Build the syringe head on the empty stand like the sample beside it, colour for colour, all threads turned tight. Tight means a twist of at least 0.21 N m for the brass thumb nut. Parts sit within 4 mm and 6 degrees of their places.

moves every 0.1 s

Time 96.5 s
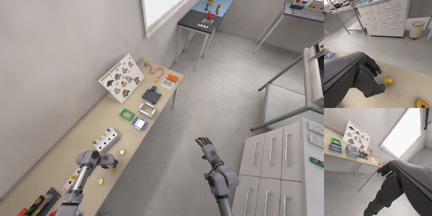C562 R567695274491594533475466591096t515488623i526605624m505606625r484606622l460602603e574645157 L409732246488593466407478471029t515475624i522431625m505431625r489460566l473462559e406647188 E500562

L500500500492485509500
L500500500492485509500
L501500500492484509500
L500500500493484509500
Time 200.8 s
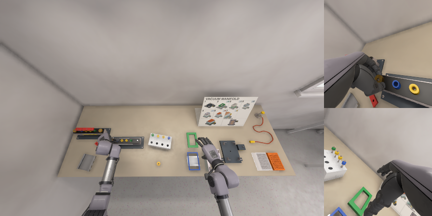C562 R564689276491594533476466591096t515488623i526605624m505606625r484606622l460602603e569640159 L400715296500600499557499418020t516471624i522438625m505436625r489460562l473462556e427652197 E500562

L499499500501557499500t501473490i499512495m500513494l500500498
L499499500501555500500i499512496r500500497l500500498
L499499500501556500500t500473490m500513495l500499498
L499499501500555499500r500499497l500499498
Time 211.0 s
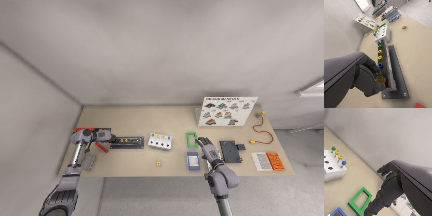C562 R564689276491594533476466591096t515488623i526605624m505606625r484606622l460602603e569640159 L400715296500600500407500464018t516474624i522439625m505441625r488457555l472459551e399641218 E500562

L500500500500508500500
L500500500500509500500
L500500500500510500500t497460482m500518490
L500500500500510500500
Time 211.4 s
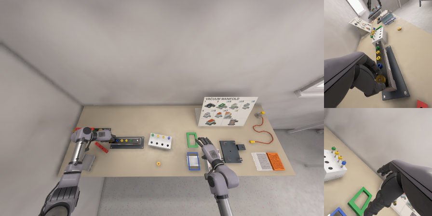C562 R564689276491594533476466591096t515488623i526605624m505606625r484606622l460602603e569640159 L400715296500600500403500474018t516474624i522439625m505441625r488457555l472459551e400641221 E500562

L500500500500509500500
L500500500500506500500
hold
Lt506463484i498523490m500517491
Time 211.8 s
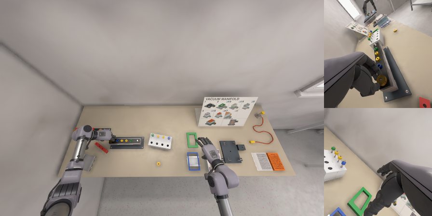C562 R564689277491594533476466591096t515488623i526605624m505606625r484606622l460602603e569640159 L401715297501600501402501482000t501458619i521441625m505447623r488457555l472459551e401641224 E500562

L498500496499501501500t517474488i498522491m500516492
Lt514483492
hold
L494500496t511482491i498519491m500517490
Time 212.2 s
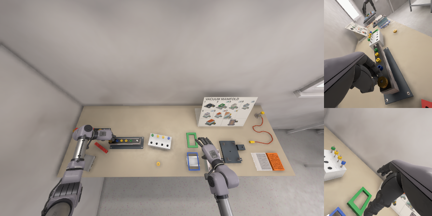C562 R564689276491594533476466591096t515488623i526605624m505606625r484606622l460602603e569640159 L402715297501600501401501483000t504450617i521445625m505446625r488457555l472459551e401641224 E500562

Lt509491497i499511496m500510494r500501502l500501502
Lt510511505i500495500m500494499r500503506l501503505
Lt508526507i501487500m500485500r500501507l500501506
Lt507528508i501486500m500485500r500502508l501502506
Lt506531507i501486500l500501504
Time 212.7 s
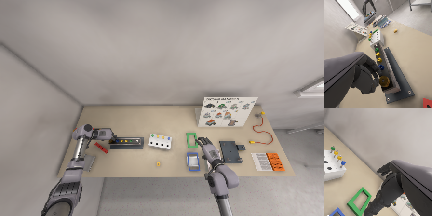C562 R564689277491594533476466591096t515488623i526605624m505606625r484606622l460602603e569640159 L402714298501600502401501483009t507458619i522434625m505433625r489459563l473462557e401641224 E500562

Lt507530505i501493500m500495500
Lt509533505i500498500
Lt510535505
Lt512537505
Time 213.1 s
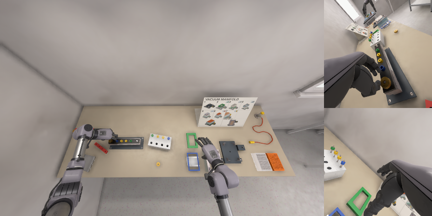C562 R564689277492594533476466591096t515488623i526605624m505606625r484606622l460602603e569640159 L403714298501600502401502484021t509463620i523428625m505428625r489460566l473463559e401641224 E500562

Lt513538504
Lt514538503
Lt515536502
Lt501499500
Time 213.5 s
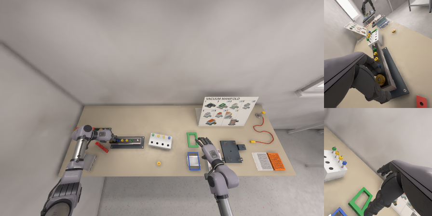C562 R566691275491594533476466591096t515488623i526605624m505606625r484606622l460602603e571641158 L403716295500600500401500483057t522500624i523428625m505428625r489460566l473463559e404642223 E500562

Lt494482501
Lt492480501
Lt496487500
L500500500500496500500
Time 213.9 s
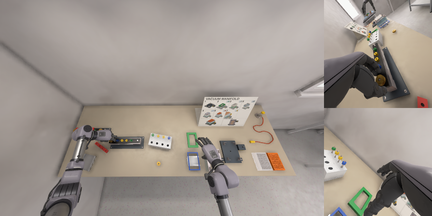C562 R564689276491594533476466591096t515488623i526605624m505606625r484606622l460602603e569640159 L400715296500600500401500483038t516481625i523428625m505428625r489460566l473463559e401640224 E500562

L500500500500485500500
L500500500500478500500
L500500500500484500500t499499500
hold
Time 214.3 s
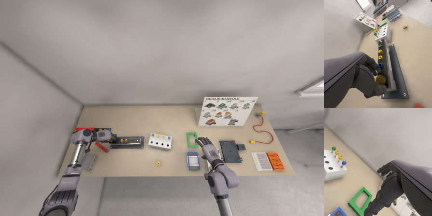C562 R564689276491594533476466591096t515488623i526605624m505606625r484606622l460602603e569640159 L400715296500600500408500461036t515479625i523428625m505428625r489460566l473463559e399641217 E500562

hold
Lt500498500i500501500m500502500
Lt500495500i500503500m500505500
Lt500495500i500503500
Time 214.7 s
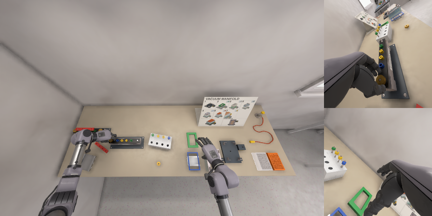C562 R564689276491594533476466591096t515488623i526605624m505606625r484606622l460602603e569640159 L400715296500600500408500461032t515477625i523429625m505430625r489460566l473463559e399641217 E500562

Lt500495500i500503500m500505500
Lt500500499i500503500m500505500
Li500503500m500505500
Li500503500m500505500
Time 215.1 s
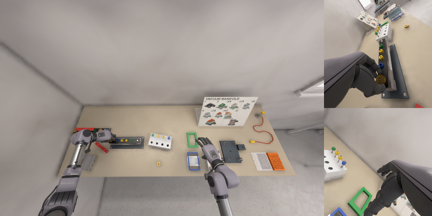C562 R564689276491594533476466591096t515488623i526605624m505606625r484606622l460602603e569640159 L400715296500600500408500461026t515476624i522433625m505437625r489460566l473463559e399641217 E500562

Li500503500m500505500
Lt500500501i500503500m500505500
Li500503501m500499500
Li500503500
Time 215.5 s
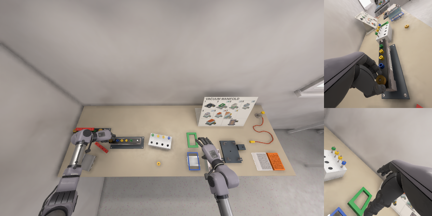C562 R564689276491594533476466591096t515488623i526605624m505606625r484606622l460602603e569640159 L400715296500600500408500461024t515477625i522437626m505439626r489460566l473463559e399641217 E500562

Li500505500m500499499
Lt501494499i500502499m500502499
Lt502483496i499507498m500507498r500499498l500500499
Lt502477494i499510497m500510497r500500497l500500497
Lt502476493i499512496m500510496r500500497
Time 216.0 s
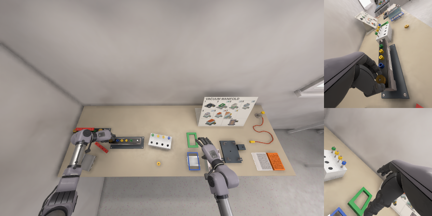C562 R564689276491594533476466591096t515488623i526605624m505606625r484606622l460602603e569640159 L400715296500600500408500461020t515474625i522438626m505440625r489460563l473463557e399641217 E500562

L500500500500501500500t502473491i499514495m500512494r500500497l500500497
L500500500500505500500t503471489i499515494m500513493r500500497l500500498
L500500500500508500500r500500497l500500498
L500500500500509500500t503470489r500500497l500499498
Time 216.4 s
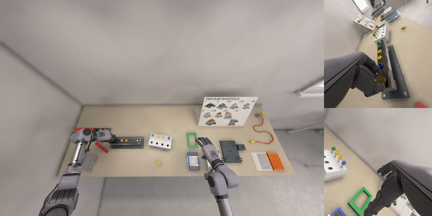C562 R564689276491594533476466591096t515488623i526605624m505606625r484606622l460602603e569640159 L400715296500600500405500468019t516473624i522438625m505441625r489460560l473463554e399641218 E500562

L501500499500510500500t503467487i499518493m500515492r500499497l500499498
L501500499500510500500t502463484i498520492m500517491l500499498
L501500499499510500500t502461483i498521491m500518491r500499498l500499498
L501500499499510500500r500499499
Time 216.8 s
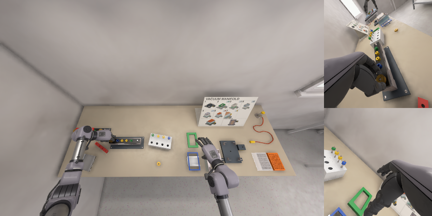C562 R563689276491594533476466591096t515488623i526605624m505606625r484606622l460602603e569640159 L400715296500600500402500481019t518473624i522438625m505442625r488459557l473461552e401641223 E500562

L501500499499509500500t500461483r500499499l500499499
L501500498500506500500t500461482r500499499l500499499
hold
hold
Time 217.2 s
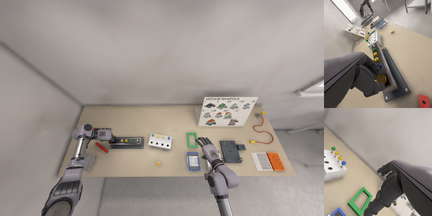C562 R563689276491594533476466591096t515488623i526605624m505606625r484606622l460602603e569640159 L400715296500600501401500487018t514473624i522438625m505443625r488458556l472460551e402640225 E500562

L500500498499504500500
L500500498499507500500
L501500497499509500500
L501500497500509500500
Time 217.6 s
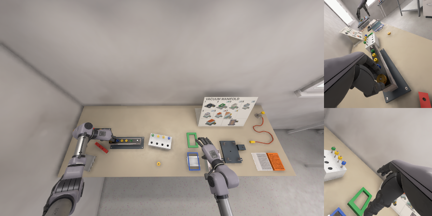C562 R563689276491594533476466591096t515488623i526605624m505606625r484606622l460602603e569640159 L400715297500600501400500496017t515473624i522438625m505443625r488458556l472460551e403640228 E500562

L501500497499509500500
L501500497499509500500
L500500497499509501500t502462483i498523490m500515491
L500500496499509500500
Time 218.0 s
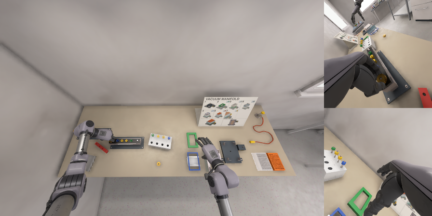C562 R564689276491594533476466591096t515488623i526605624m505606625r484606622l460602603e569640159 L400715297500600501400500508017t516472624i522437625m505444624r488458556l472460551e404640232 E500562

L500500496499506500500
hold
Lt507466484i498524489m500509494
Lt512467485i498528488m500511495
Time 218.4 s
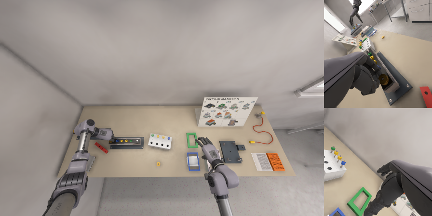C562 R564689277491594533476466591096t515488623i526605624m505606625r484606622l460602603e569640159 L401714297501600501401501511000t508457618i522441624m505450620r488458556l472460551e405640233 E500562

L497502493499501501500t511474488i498520492m500509496
Lt508486495i499513496m500503499r500500502l500501502
L496503493t507506502i500498499m500489502r500502506l501502505
Lt505521505i501488500m500480503r500501507l500501506
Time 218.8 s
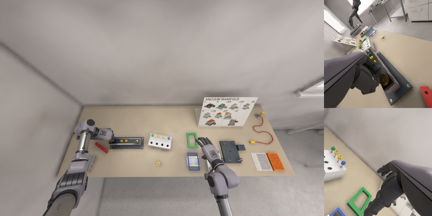C562 R564689277491594533476466591096t515488623i526605624m505606625r484606622l460602603e569640159 L401714297500600501401500512001t508457619i522439625m505443623r488459560l473462554e405640233 E500562

Lt505525505i501487500l500500506
Lt506528505i501488500m500488501r500501505l500501504
Lt507527505i500496500m500496500
Lt509516502
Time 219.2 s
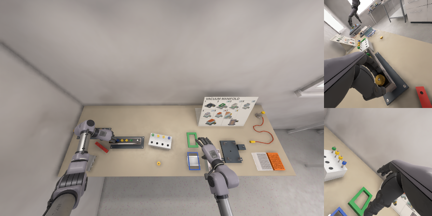C562 R564690276491594533476466591096t515488623i526605624m505606625r484606622l460602603e569640159 L400715296500600500401500512044t514486624i523426625m505427625r489460566l473463559e405640233 E500562

Lt503499500
Lt500493500
Lt498492500
hold
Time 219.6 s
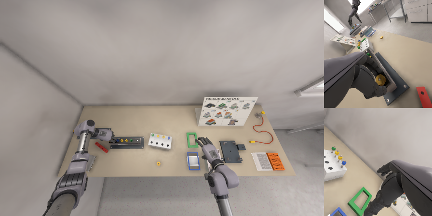C562 R564689276491594533476466591096t515488623i526605624m505606625r484606622l460602603e569640159 L400715296500600500401500512039t516481625i523427625m505427625r489460566l473463559e405640233 E500562

Lt499498500
hold
Rr500499500
Rr502480500l502492504
Rr504448487l508464505
Rr505438457l512440485
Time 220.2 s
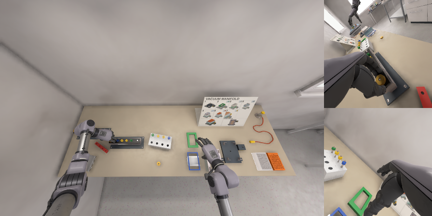C562 R564689276491594533476466591096t515488623i526605624m505606625r486581621l463589609e569640159 L400715296500600500401500512038t515480625i523427625m505427625r489460566l473463559e405640233 E500562

Rr503459448l510448457
Rr500487462l505474455
Rr500499484
Rr500500495l500501491
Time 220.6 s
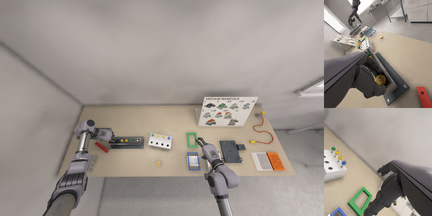C562 R564689276491594533476466591096t515488623i526605624m505606625r489540569l473537564e569640159 L400715296500600500401500512038t515480625i523427625m505427625r489460566l473463559e405640233 E500562

Rl500501496 L500499500
Rr500500499 L500497500
L500493500
L502487499500498499500
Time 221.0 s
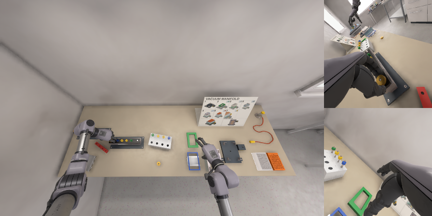C562 R564689276491594533476466591096t515488623i526605624m505606625r489540567l473538560e569640159 L400713296500600500401500512038t515480625i523427625m505427625r489460566l473463559e404640232 E500562

L504483498501495499500
L507483495502490498500
L511485493502486497500
L514488491502484496500
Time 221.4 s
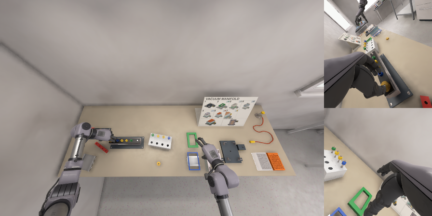C562 R563689276491594533476466591096t515488623i526605624m505606625r489540566l473538560e569640159 L403707294502600502400502500038t515480625i523427625m505427625r489460566l473463559e399640222 E500562

L516490491503482495500
L516492490503481495500
L516492490503480495500
L516492491503481495500
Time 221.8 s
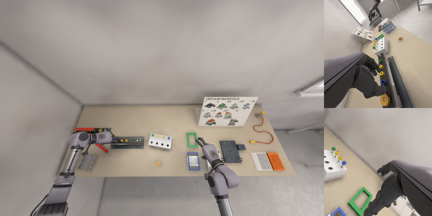C562 R564689276491594533476466591096t515488623i526605624m505606625r489540566l473538560e569640159 L410703290507600507404509473038t515480625i523427625m505427625r489460566l473463559e393638206 E500562

L517491491504481495500
L516492490504481496500
L516492490503481496500
L517492490503481495500
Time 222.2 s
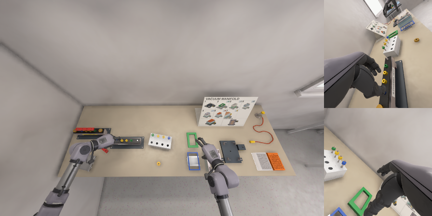C562 R564689276491594533476466591096t515488623i526605624m505606625r489540566l473538560e569640159 L417699286510599514416516449038t515480625i523427625m505427625r489460566l473463559e390634192 E500562

L517492491503481495500
L517492490503481496500
L518492490503481496500
L517492490504481496500
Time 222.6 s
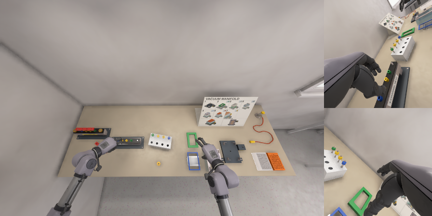C562 R564689276491594533476466591096t515488623i526605624m505606625r489540566l473538560e569640159 L424696283511597521434523429038t515480625i523427625m505427625r489460566l473463559e395634179 E500562

L517492490504481496500
L517492490503481496500
L517492491503482496500
L516493492503482496500
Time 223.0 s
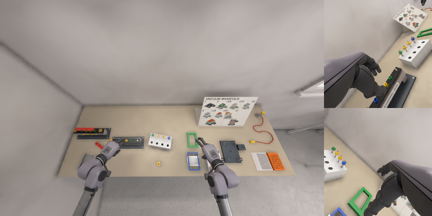C562 R564689276491594533476466591096t515488623i526605624m505606625r489540566l473538560e569640159 L431692279511595528457530415038t515480625i523427625m505427625r489460566l473463559e412638166 E500562

L514494492502484496500
L511495494502488497500
L507497496501493499500
L502498499501497500500
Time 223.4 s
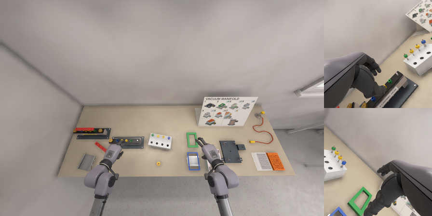C562 R564689276491594533476466591096t515488623i526605624m505606625r489540566l473538560e569640159 L436690277509594533475534409038t515480625i523427625m505427625r489460566l473463559e429639160 E500562

hold
L500500500500500500500
hold
hold
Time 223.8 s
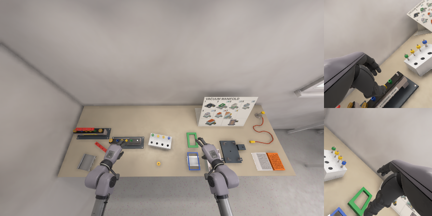C562 R564689276491594533476466591096t515488623i526605624m505606625r489540566l473538560e569640159 L436689277509594533475534409038t515480625i523427625m505427625r489460566l473463559e430639160 E500562

B498502506
B495506516
B492510528
B489514539
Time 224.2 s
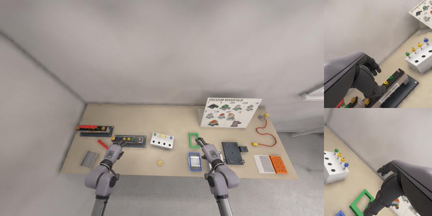C561 R563688277491594533475466591096t515488623i526605624m505606625r489540566l473538560e569638160 L435688276509594533476534409038t515480625i523427625m505427625r489460566l473463559e430638159 E500562

B486518549
B483521559
B480523568
B478525573
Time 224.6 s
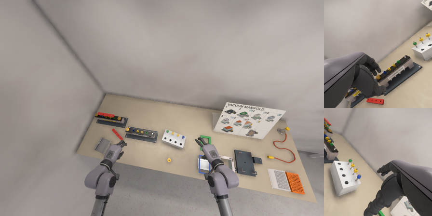C562 R559692273491594533474466590096t515488623i526605624m505606625r489540566l473538560e567642156 L431692270508594533477534409038t515480625i523427625m505427625r489460566l473463559e428642153 E500562

B477527577
B476528581
B475528584
B476527581
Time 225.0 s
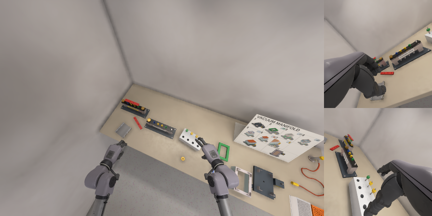C562 R561690277490594533472466590096t515488623i526605624m505606625r489540566l473538560e571640160 L433690272508594533479534409038t515480625i523427625m505427625r489460566l473463559e432640155 E500562

B477526577
B478525573
B480524568
B482521561
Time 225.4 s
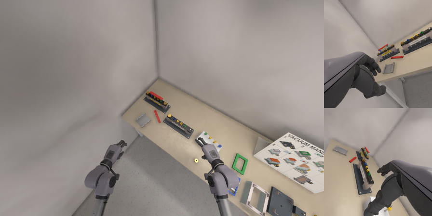C562 R560691278490594533472466590096t515488623i526605624m505606625r489540566l473538560e570641161 L432691273508594533479534408038t515480625i523427625m505427625r489460566l473463559e431640156 E500562

B485518553
B488515542
B491512532
B494507521
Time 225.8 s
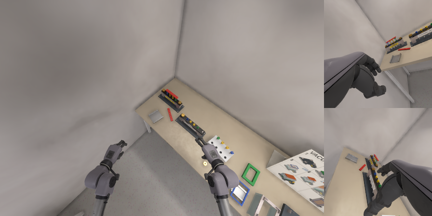C561 R565690282491594533475466591096t515488623i526605624m505606625r489540566l473538560e572640166 L438690281509594533476534409038t515480625i523427625m505427625r489460566l473463559e433640164 E500562

hold
hold
hold
hold
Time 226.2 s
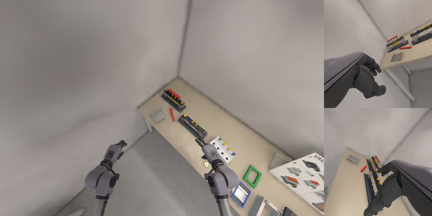C562 R562690277491594533476466591096t515488623i526605624m505606625r489540566l473538560e567641160 L434690278509594533475534409038t515480625i523427625m505427625r489460566l473463559e428640161 E500562

hold
R503504498499498499500
R506509494498495498500t500502501i500499501m500498500
R512516489496491497500t500505501i500495501m500495500
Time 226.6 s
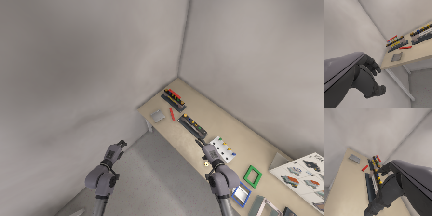C562 R563692276492595532473467591096t515488623i526605625m505606625r489540566l473538560e570640160 L434690278509594533475534409038t515480625i523427625m505427625r489460566l473463559e428640161 E500562

R517522485494487497500t500508501i499492501m500492500
R520527483493484496500t500509501i499491500m500490500
R521529482493483495500t500510500i500495499m500489500
R521531481492482495500t500510500i500497498m500489500
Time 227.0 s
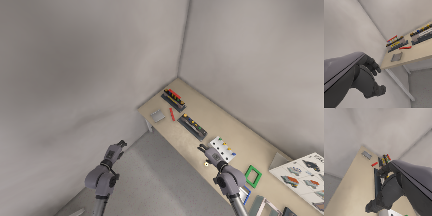C562 R570703269492597521452478585079t515499625i525592627m505594625r489540566l473538560e589634163 L434690278509594533475534409038t515480625i523427625m505427625r489460566l473463559e428640161 E500562

R522530481492483495500t500511500i500496499m500489500
R522530481492483495500t500511500i499493499m500489500
R520529481492483495500t500511500i499490500m500489500
R520529481493483495500t500509500i499490500m500495500
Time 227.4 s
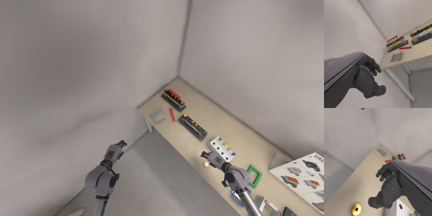C562 R579716260495600508432491572055t515513624i524585625m505580625r489540566l473538560e600631169 L434690278509594533475534409038t515480625i523427625m505427625r489460566l473463559e428640161 E500562

R518526483494485495500t500503500i499495500m500495500
R513519487495489497500t500502500i500495500
R508512492496492498500i500498500m500498500
R504506497t501513498i499493499m500494498r500501498l500500498
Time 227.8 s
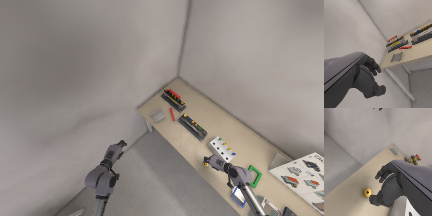C562 R585724254499600501420499560045t515517625i523578625m505576625r489540566l473538560e601633174 L434690278509594533475534409038t515480625i523427625m505427625r489460566l473463559e428640161 E500562

R501502499t500501500i500498500m500499500r500500499l500499500
Rt500507499i500496500m500497500r500500499l500500499
Rt499495501i500501501m500503501r500500501l500500501
R500501500t499498500i500499500m500501500
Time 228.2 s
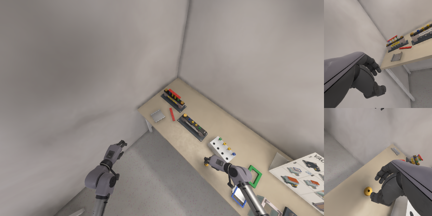C562 R586725254500600500419500559037t515522624i523574626m505574625r489540566l473537559e601633174 L434690278509594533475534409038t515480625i523427625m505427625r489460566l473463559e428640161 E500562

R499504500
R498509499t500499500
R498517499
R498524499
